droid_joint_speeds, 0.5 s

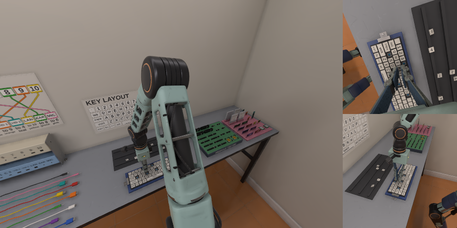R joints 21 34 17 119 -20 30 -69, 445 -47 45, -1 0 -100, 98 -18 -1, 10. Torso joints 360. Camera -7 84 715, 68 -47 -56, -57 -82 0

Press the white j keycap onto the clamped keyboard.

[-0.10, 0.08, -0.21, -0.38, 0.30, 0.24, 0.64, 0.82, 0.001]
